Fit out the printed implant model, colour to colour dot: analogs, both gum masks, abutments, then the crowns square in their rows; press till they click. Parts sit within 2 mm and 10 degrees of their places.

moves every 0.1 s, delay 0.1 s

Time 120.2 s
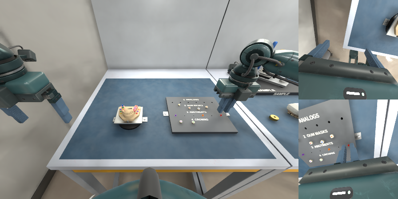C540 R570581327499600500600501501013e623539274 L430560299500600500600500501110e380497244 E500540

hold
hold
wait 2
R500503500
R500506500
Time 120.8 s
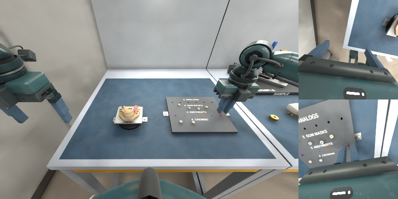C540 R570582327499600500600501501013e623539274 L430560299500600500600500501110e380497244 E500540

R500508500
R500507500
R500505500
R500503500
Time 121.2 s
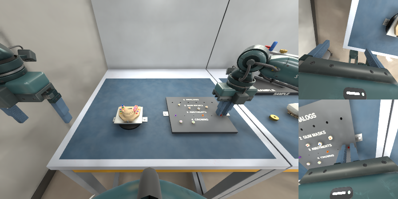C540 R570585327499600499600501501013e623540274 L430560299500600500600500501110e380497244 E500540

hold
hold
R500500500500500500487
hold
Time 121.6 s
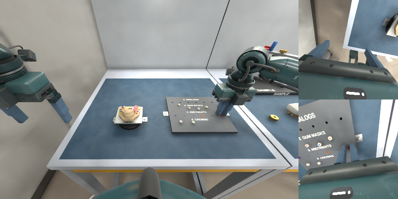C540 R570585327499600499600501501005e623540274 L430560299500600500600500501110e380497244 E500540

hold
hold
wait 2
R500495500
R499489500
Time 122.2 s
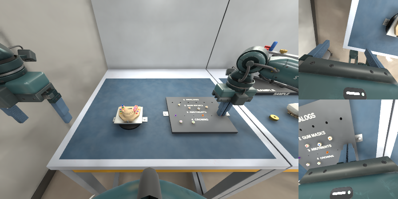C540 R570585327499600499600501501003e623540274 L430560299500600500600500501110e380497244 E500540

R494484500e497491504
R486481499
R471483499499501500500
R458486499
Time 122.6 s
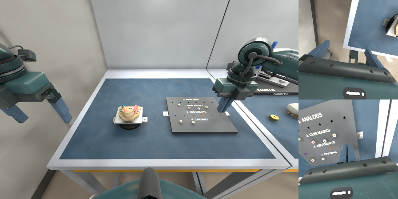C540 R563577327499600499600501500003e620536279 L430560299500600500600500501110e380497244 E500540

R451489498500502500500
R450491497500503500500
R451492498500503501500e470488527
R450491498500502501500e467487526
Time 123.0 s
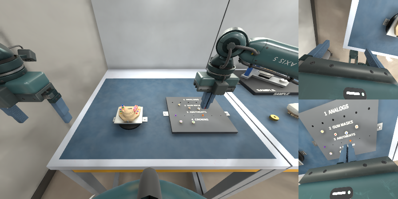C540 R545573326500600499600500497003e607532291 L430560299500600500600500501110e380497244 E500540

R450491498500502501500
R450492498500503501500
R451492498500503500500
R451492498500503500500
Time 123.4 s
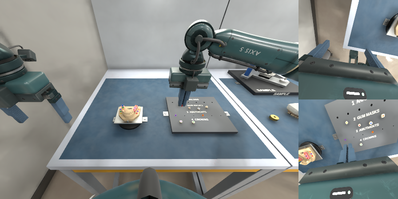C540 R523570324499600498600501493003e591528302 L430560299500600500600500501110e380497244 E500540

R450494498500503501500
R450497498500503501500
R451499498
R454500498501502500500
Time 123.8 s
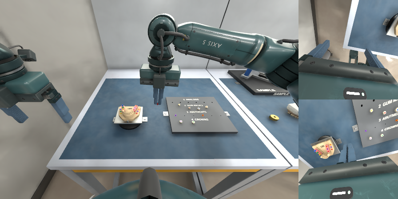C540 R501567323499600498599501489003e571526308 L430560299500600500600500501110e380497244 E500540

R463501498
R475503499
R484505499
R491506500
